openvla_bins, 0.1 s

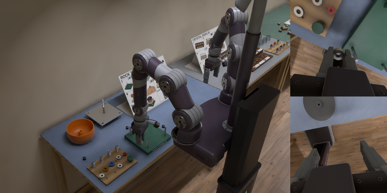R 394 -112 1759, 0 82 57, 70 -41 59, 94. L -26 238 1579, -1 82 57, 44 -51 74, 25. Base. Camera 1219, 0 -82 -57

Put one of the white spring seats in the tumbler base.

128 128 128 128 128 128 255 137 121 135 128 128 128 45 128 128 128
